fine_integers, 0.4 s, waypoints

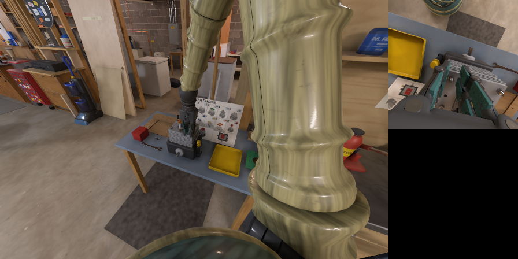R 621 -324 223, 1 0 -100, 81 59 1, 24. Base. Head -32 38. Camera 123 -46 681, 67 -42 -62, -53 -85 0
62067,-32387,22252,14252,27883,71,2357,0,0,0,-5599,6631

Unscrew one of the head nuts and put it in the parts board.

62014,-32420,21147,14249,27881,73,2356,7,1,3,-5574,6622
